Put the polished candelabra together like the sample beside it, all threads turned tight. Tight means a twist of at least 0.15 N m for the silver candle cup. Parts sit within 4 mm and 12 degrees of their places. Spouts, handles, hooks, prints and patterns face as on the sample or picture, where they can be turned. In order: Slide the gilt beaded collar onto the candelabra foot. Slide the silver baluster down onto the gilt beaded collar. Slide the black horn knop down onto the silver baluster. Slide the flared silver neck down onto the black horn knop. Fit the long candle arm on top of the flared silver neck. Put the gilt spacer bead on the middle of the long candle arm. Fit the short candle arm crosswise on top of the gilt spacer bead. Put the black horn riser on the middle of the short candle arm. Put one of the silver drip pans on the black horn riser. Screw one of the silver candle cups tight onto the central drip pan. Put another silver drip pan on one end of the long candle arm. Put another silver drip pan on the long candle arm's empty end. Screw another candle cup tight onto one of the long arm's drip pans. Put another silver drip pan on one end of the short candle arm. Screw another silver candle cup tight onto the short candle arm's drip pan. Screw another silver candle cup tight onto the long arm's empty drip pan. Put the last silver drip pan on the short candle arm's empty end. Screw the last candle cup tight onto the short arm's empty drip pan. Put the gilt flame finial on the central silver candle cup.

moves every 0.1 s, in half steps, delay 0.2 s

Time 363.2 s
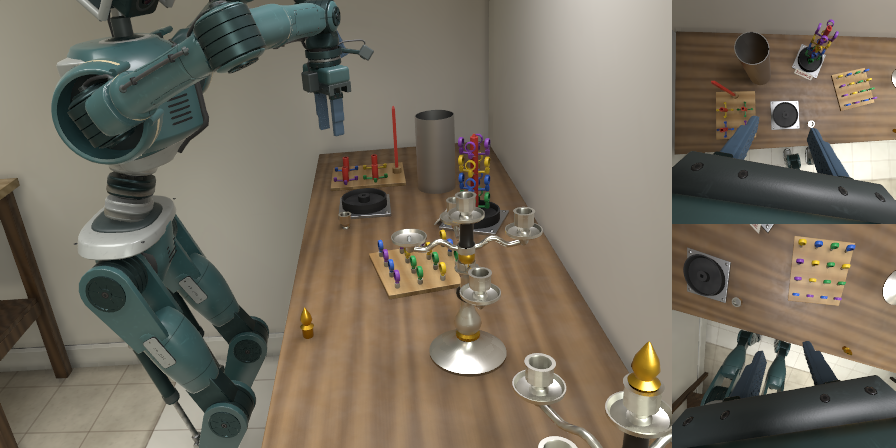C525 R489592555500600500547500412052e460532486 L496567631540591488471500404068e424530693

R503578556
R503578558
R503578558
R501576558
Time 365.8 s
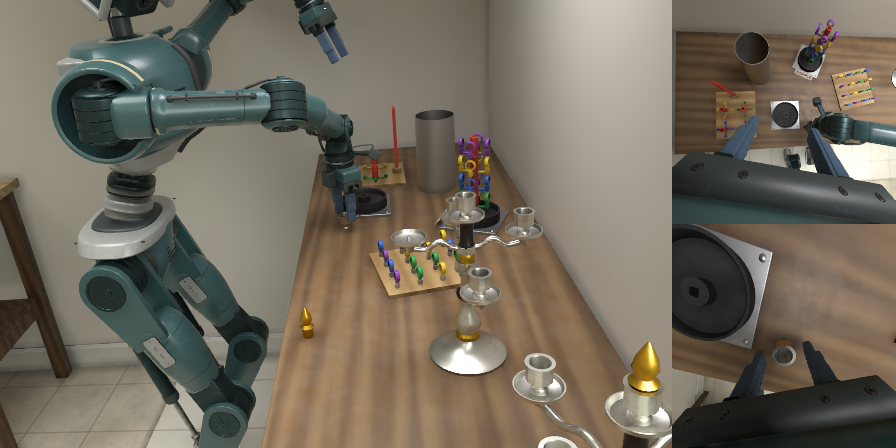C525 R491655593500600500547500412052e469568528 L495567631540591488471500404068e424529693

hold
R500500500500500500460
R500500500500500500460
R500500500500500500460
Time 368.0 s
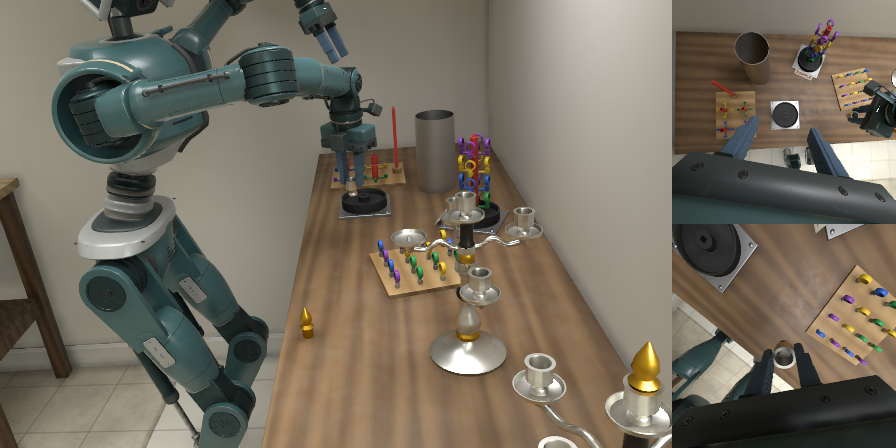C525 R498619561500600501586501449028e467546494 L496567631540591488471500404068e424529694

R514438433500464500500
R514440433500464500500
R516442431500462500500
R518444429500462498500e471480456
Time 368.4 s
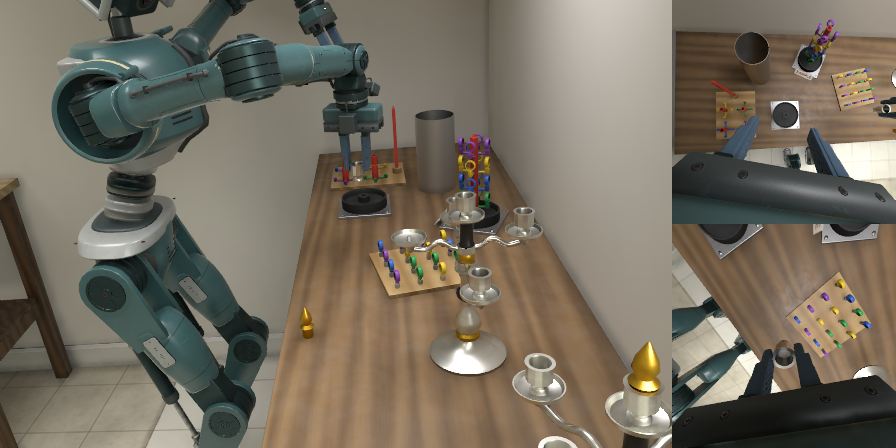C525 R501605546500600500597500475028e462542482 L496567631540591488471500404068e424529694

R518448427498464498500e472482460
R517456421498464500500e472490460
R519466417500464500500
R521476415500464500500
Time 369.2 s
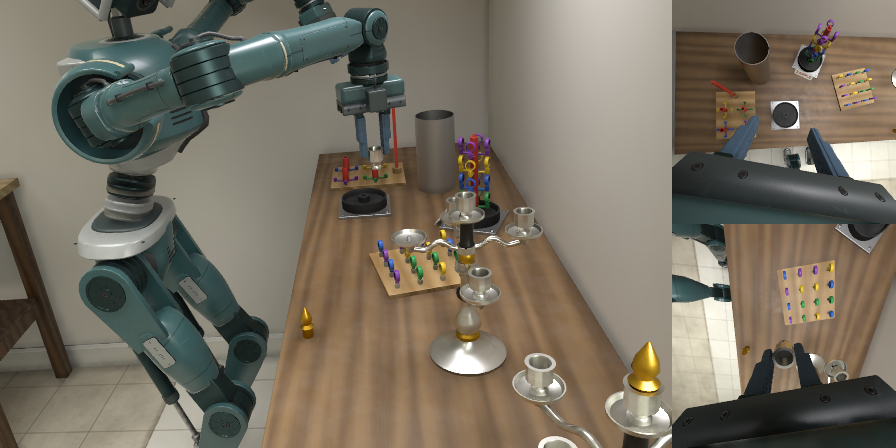C525 R510590510500600500595500531028e450540464 L496567631540591488471500404068e424530693

R521508411498464498500
R521510411498462500500e485506483
R521510411498462500500
R521508411498464498500
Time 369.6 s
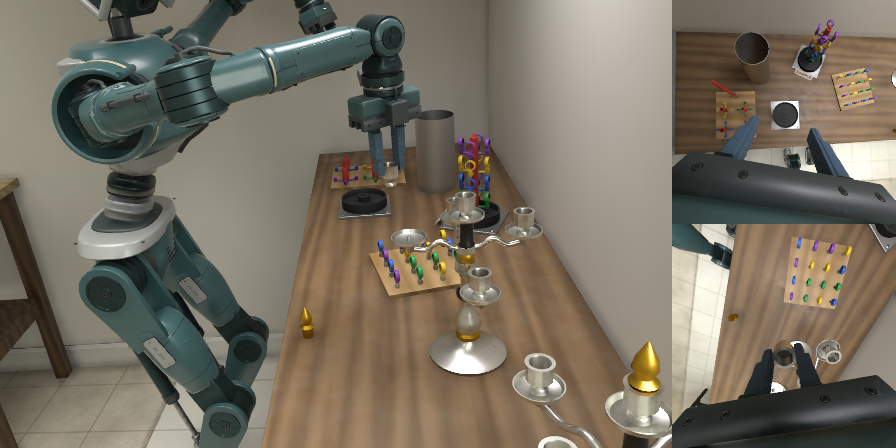C525 R514592490499600500583500556028e446543459 L496567631540591488471500404068e424529693

R521510411500464498500
R521510415500464500500
R519508421498466500500
R514506439498474498500
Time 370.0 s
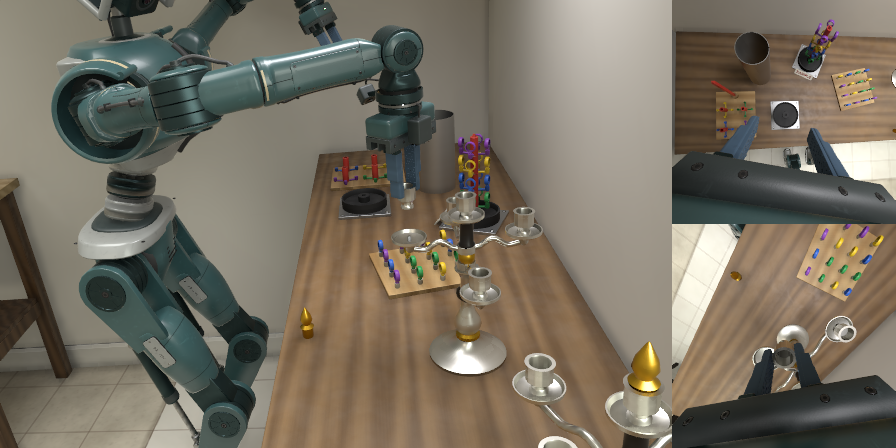C525 R519594470499600501565500576028e445546457 L495567631540591488471500404068e424529694

R510504459498484498500
R505502480498492500500
hold
hold
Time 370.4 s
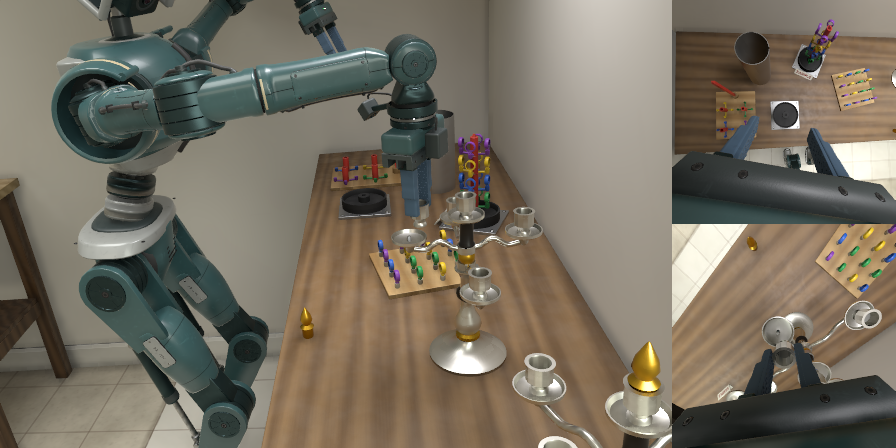C525 R521595460500600500553500585028e446547458 L495567631540591488471500404068e424529694

hold
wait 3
R484506507
R471514512
R474516508502500500500
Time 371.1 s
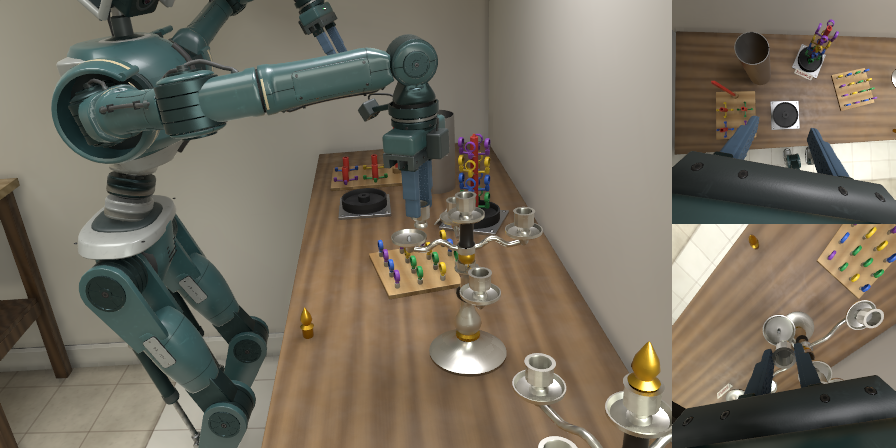C525 R521596460500600500553500585028e445547457 L496567631540591488471500404068e424529693

R488518503
R498518502
R500514500
R500508500
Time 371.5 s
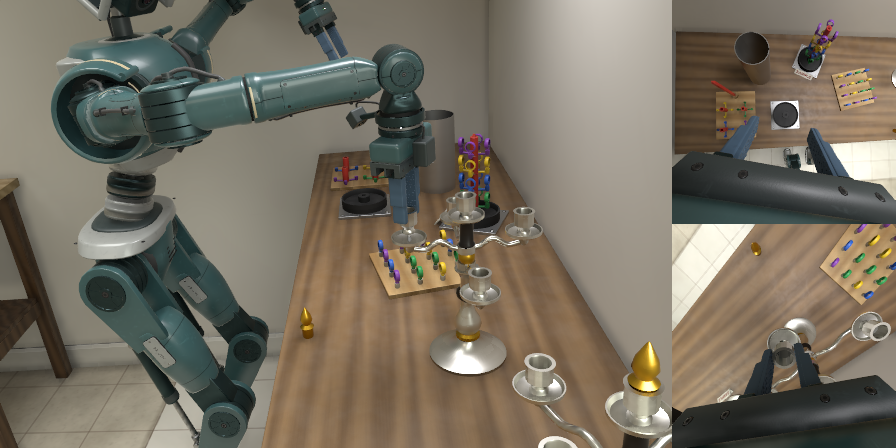C525 R516600462500600500553500585028e442549453 L495567631540591488471500404068e424529693

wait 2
R500506500
R500504500
hold
R500502500
hold
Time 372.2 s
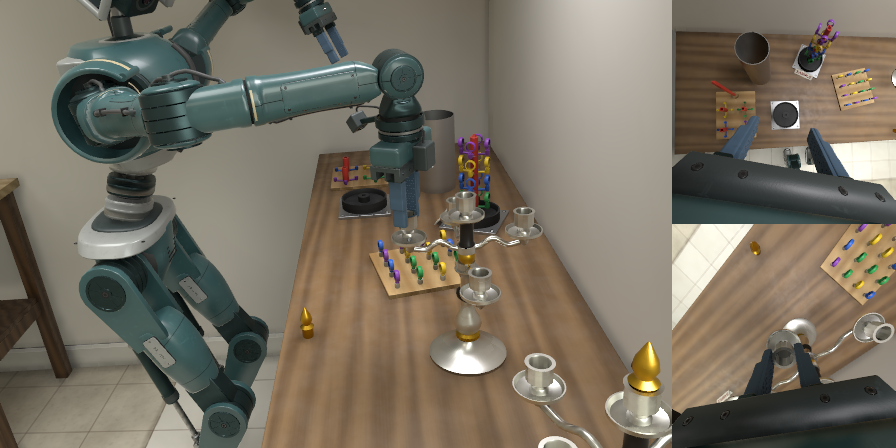C525 R516600462500600500553500585028e442549453 L495567631540591488471500404068e424529694

hold
R500502498
R498502496
hold
hold
R500502498
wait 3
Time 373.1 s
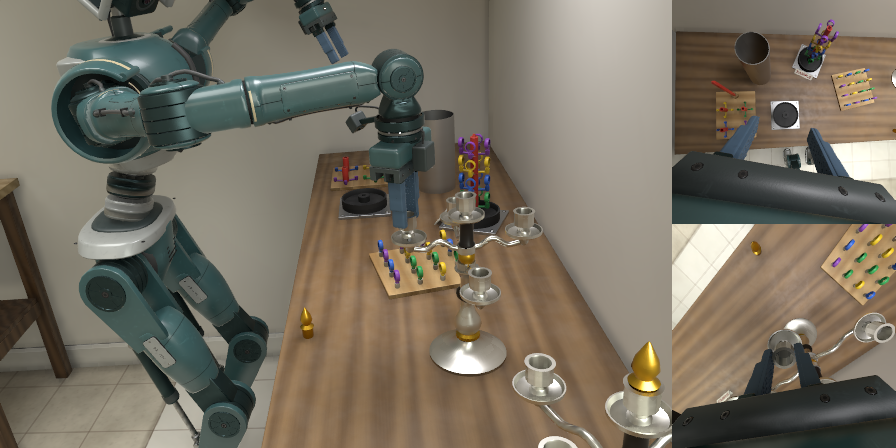C525 R516600461500600501553500585028e441549453 L495567631540591488471500404068e424529694

R502502504
R504502506
R504502506
R502502506
hold
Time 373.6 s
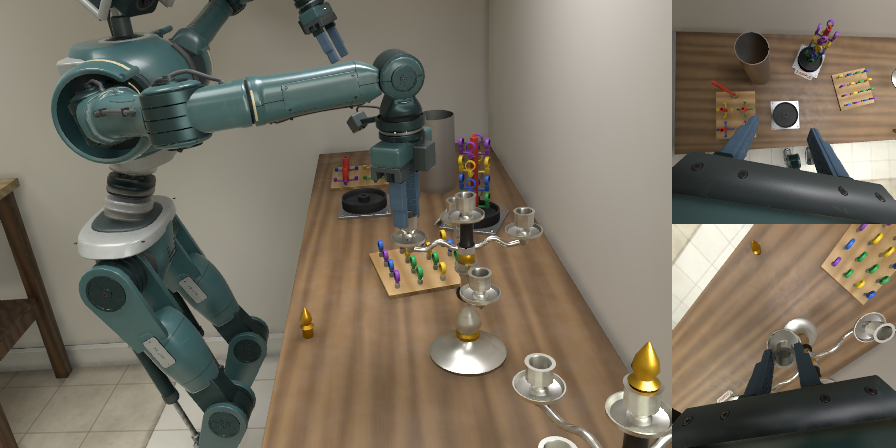C525 R516600462499600500553501585029e442549454 L495567631540591488471500404068e424529693

hold
R504502504
R504502502
R504502502
hold
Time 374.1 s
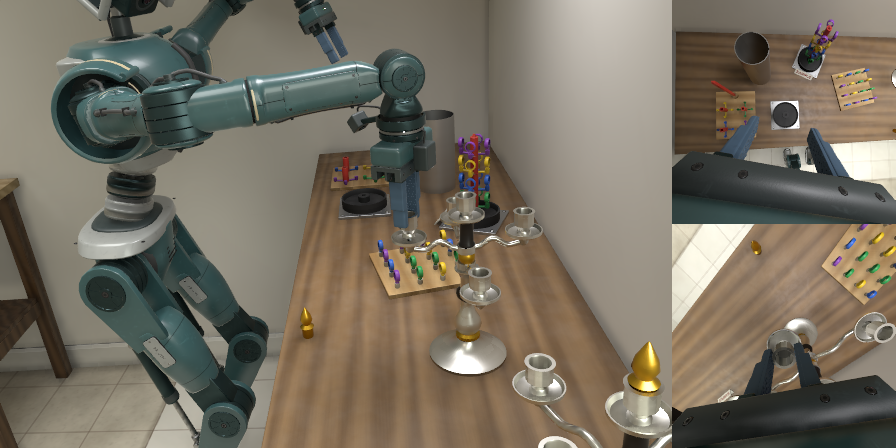C525 R517600462499600500553501585029e442549454 L495567631540591488471500404068e424529693

hold
R500502504
R496502506
hold
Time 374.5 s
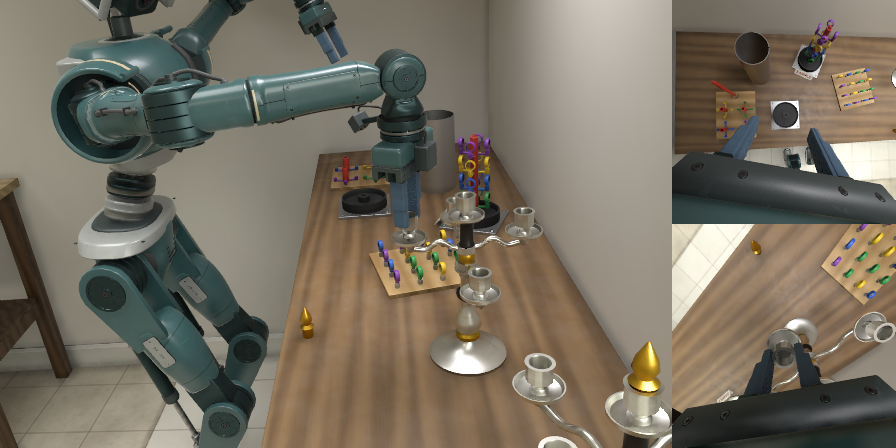C525 R517600462499600500553501585029e442549454 L495567631540591488471500404068e424529694

hold
hold
R498502502
R496502498
hold
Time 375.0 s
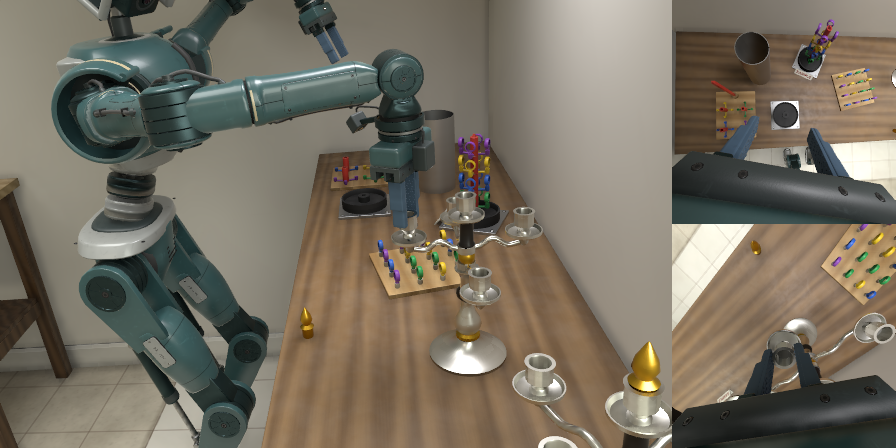C525 R516600462500600500553500585029e442549453 L495567631540591488471500404068e424529694

hold
hold
R502500498
R504500496
R504500498
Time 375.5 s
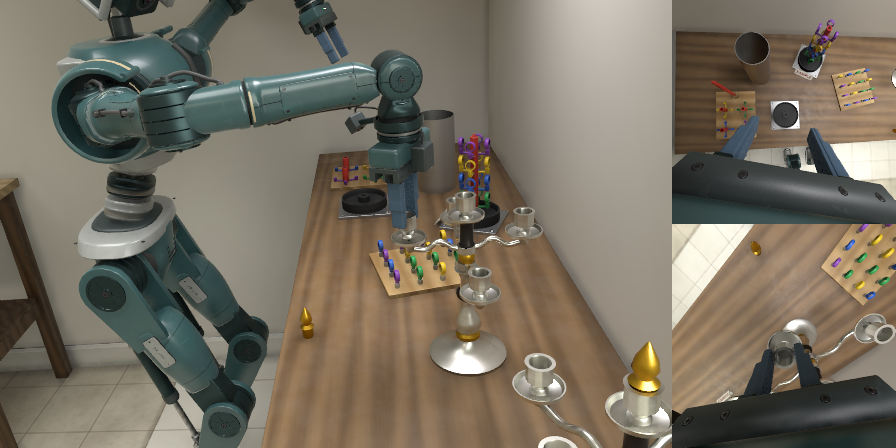C525 R516600462500600500553500585029e441549453 L496567631540591488471500404068e424529694

hold
hold
R502502498
R502504498
R502504498
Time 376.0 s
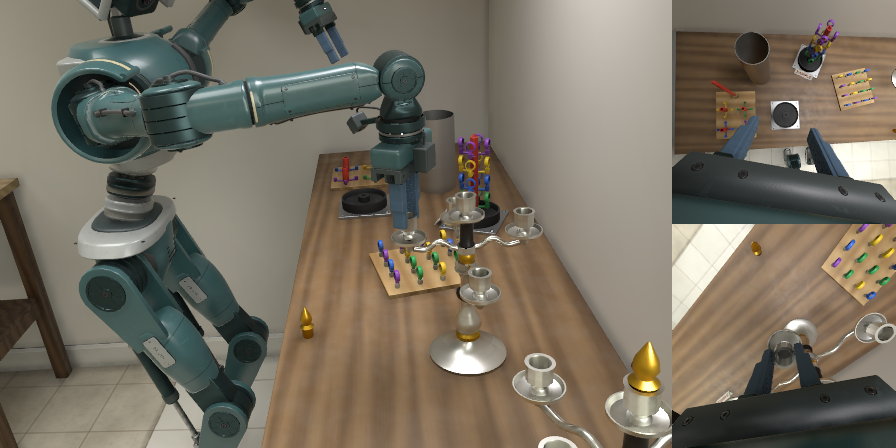C525 R516600461499600501553500585029e442549453 L495567631540591488471500404068e424529694

hold
hold
hold
R500500498500546500500
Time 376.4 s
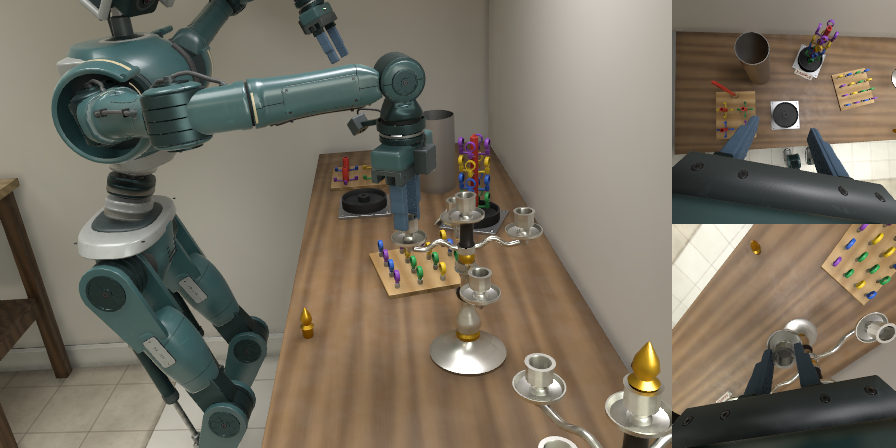C525 R516601461500600501553500585029e442550453 L495567631540591488471500404068e424529693

R500500498500590500500e502490502
R500500498500604500500
R500498498500608500500
R500498498500608500500
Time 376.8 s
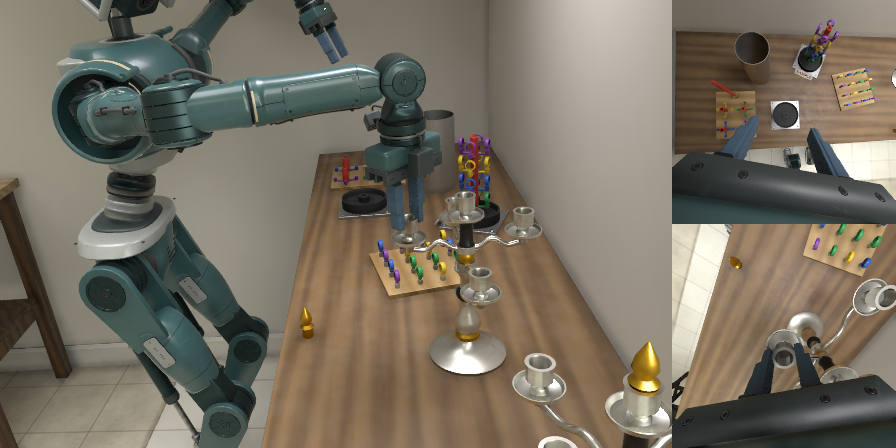C525 R517601461500600500589500546028e442549454 L496567631540591488471500404068e424530693

R500498498500606500500
R498498498500606500500
R498498498502608500500
R498498498502608500500e498492500
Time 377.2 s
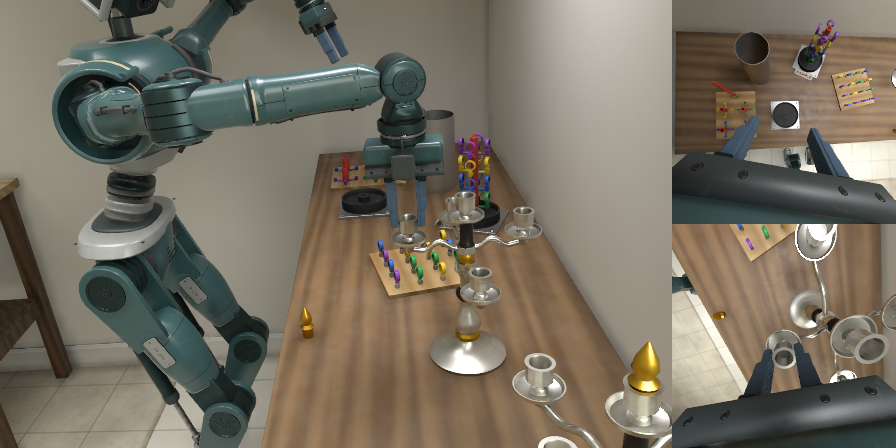C525 R517601461500600500594500467028e442548454 L496567631540591488471500404068e424530693

R496498498502608500500
R496498498502608502500
R496498500502606502500
R496498500502606502500
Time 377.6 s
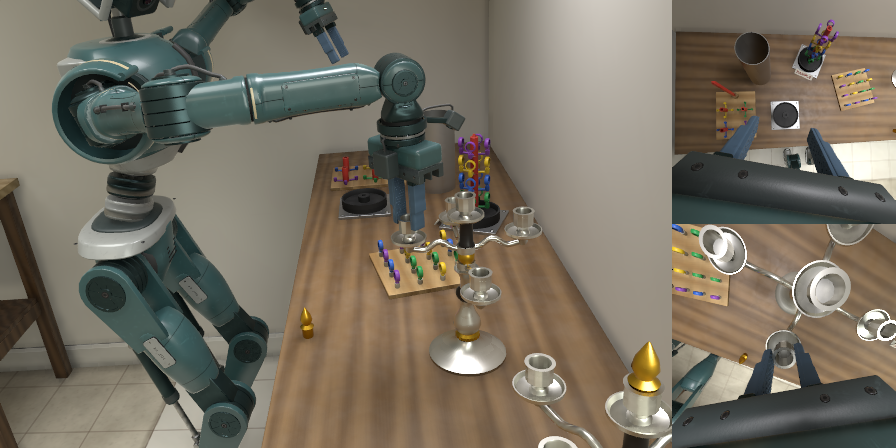C525 R517601461501600500540500408028e442548454 L496567631540591488471500404068e424530693

R496498500502606502500e500492502
R494498500504608502500
R494498502504608502500
R496498502504606502500
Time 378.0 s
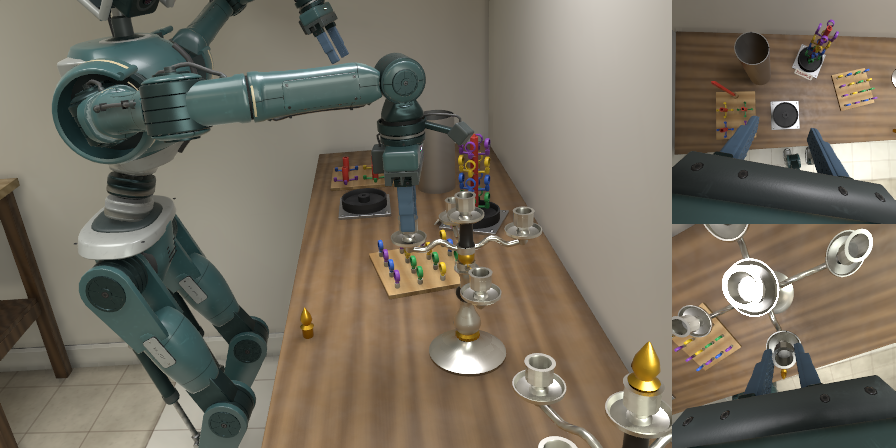C525 R517601461500600499461499408028e442546454 L496567631540591488471500404068e424529693

R496498502502606500500
R496498502502608500500e496490500
R496498502504608500500
R498498504504608500500
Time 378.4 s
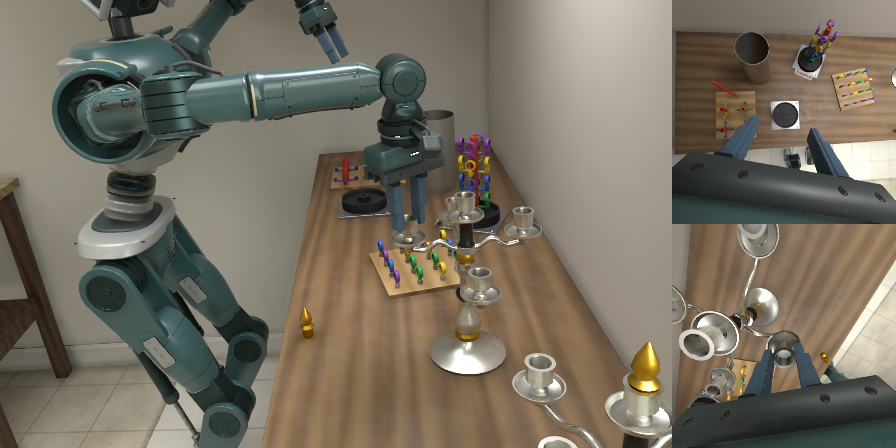C525 R517601461500600499406500465029e442545454 L496567631540591488471500404068e424530693

R498498502502606500500
R498498502502606500500
R498498502502606500500
R498498502502606500500
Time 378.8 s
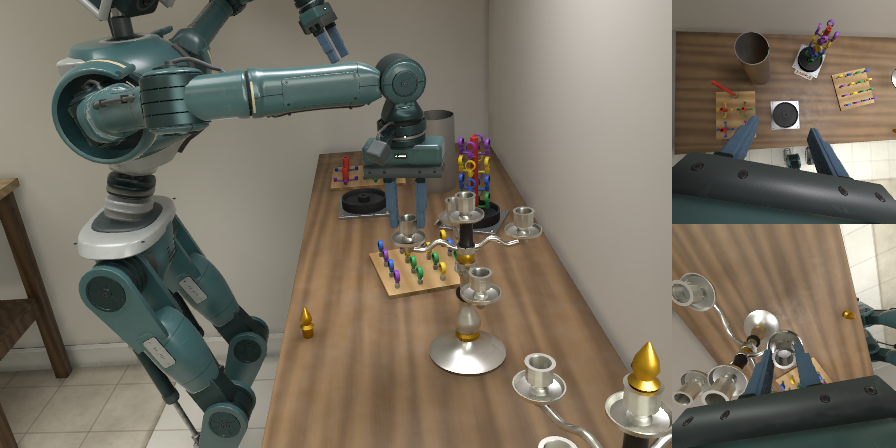C525 R517601461500600500411500545028e442545454 L496567631540591488471500404068e424530693

R498498502502600500500e500490502
R500498502500562500500
hold
hold
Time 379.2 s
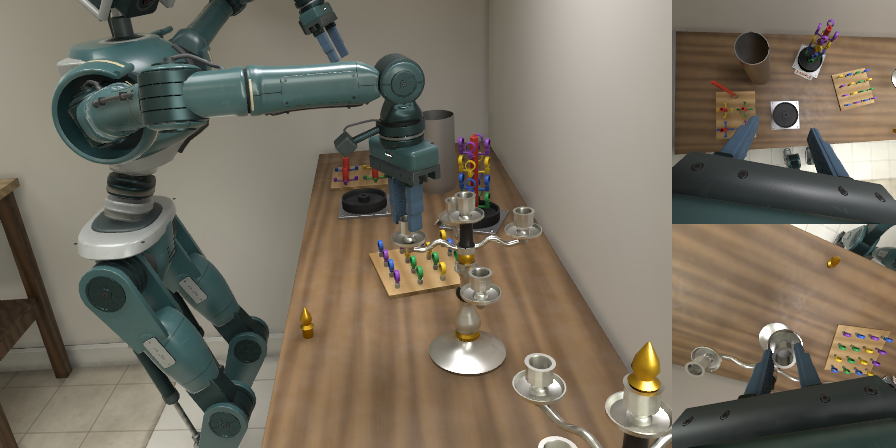C525 R517601461500600500458500591028e442543455 L496567631540591488471500404068e424530693

hold
R500498502500500500510
hold
hold
hold
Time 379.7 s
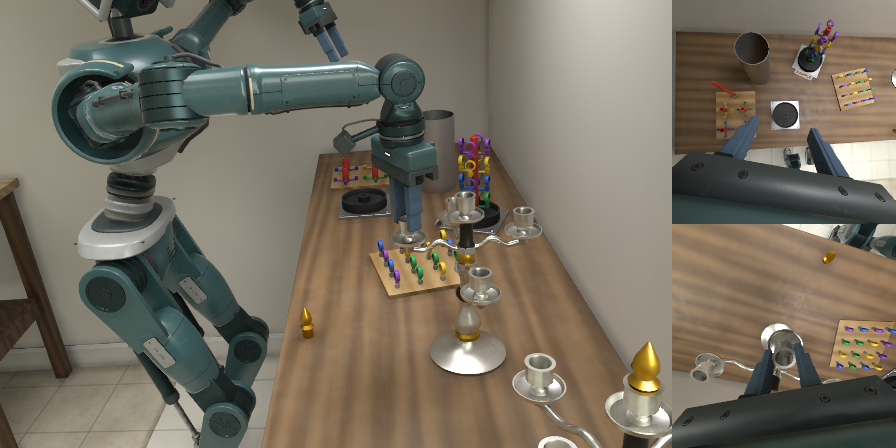C525 R517601461500600500459500591036e442543455 L496567631540591488471500404068e424530693

R500500498500492500500
R500500498500454500500
R498500500500414500500
R500502500500398500500
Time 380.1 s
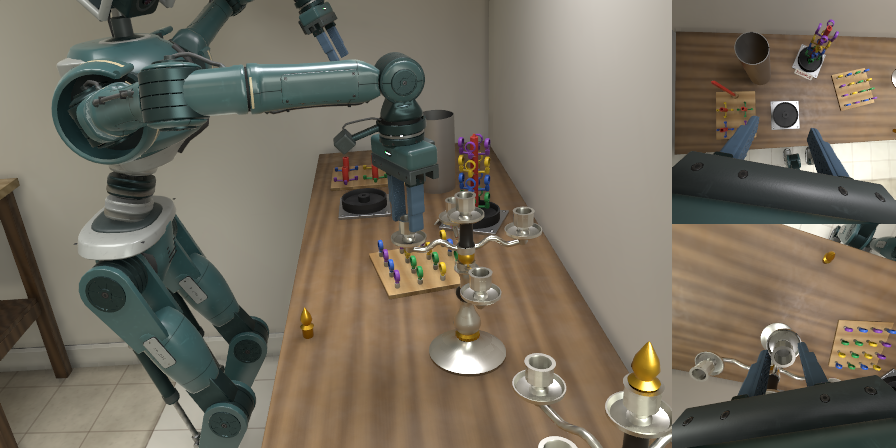C525 R517601461500600500452500588038e442544455 L496567631540591488471500404068e424530693

R500502500498394500500
R500500500498392500500
R500498500500392500500e500500500
R500500500500392500500
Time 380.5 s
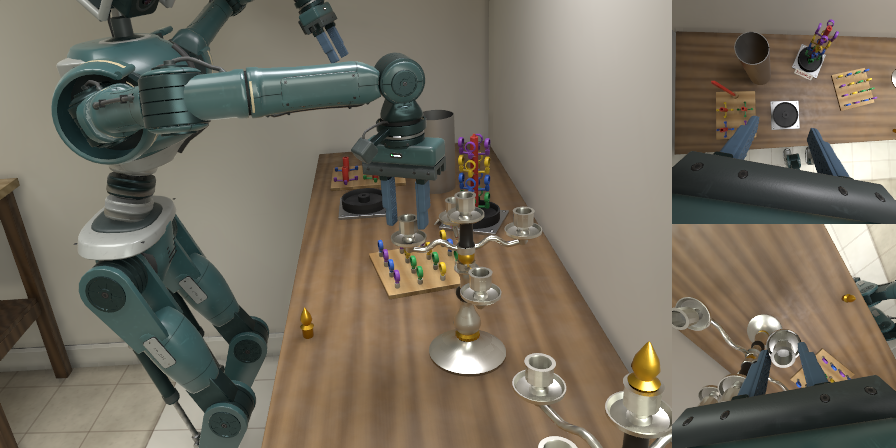C525 R517601461500600500404500529038e442545454 L496567631540591488471500404068e424530693

R500500500498392498500
R500500500498392498500
R500500500500394500500
R500500500500394500500
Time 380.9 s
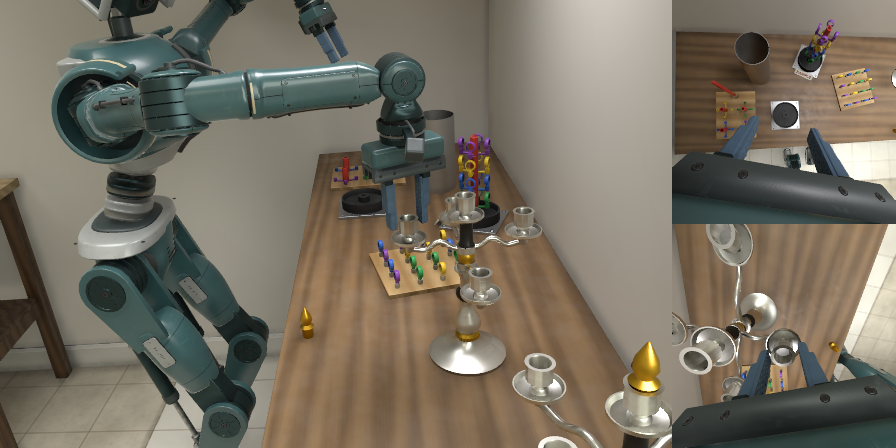C525 R517601461500600500414500449038e442546454 L496567631540591488471500404068e424530693

R500500500498392500500e498500500
R500500498498394500500
R500500500500392500500
R500500500500392500500
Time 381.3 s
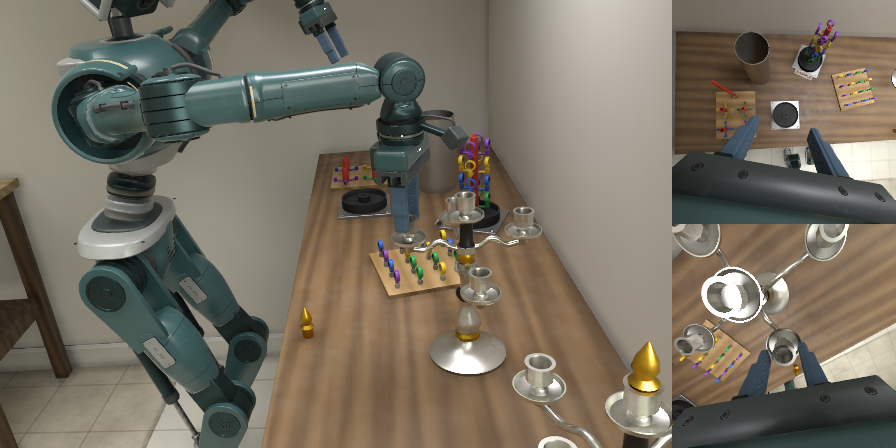C525 R516601461500600500479500402038e442547454 L495567631540591488471500404068e424530693

R500500500500394498500
R500500500500394498500e498498498
R500500500498392500500
R502500500498392500500
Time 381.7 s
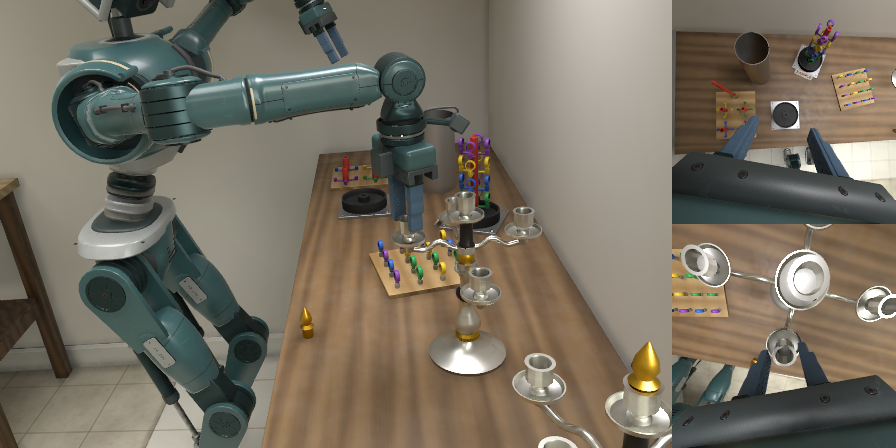C525 R516601461500600501557500418038e441548454 L496567631540591488471500404068e424530693

R500500500500394500500
R500500500500394500500
R500500500498392500500
R500500500498392500500
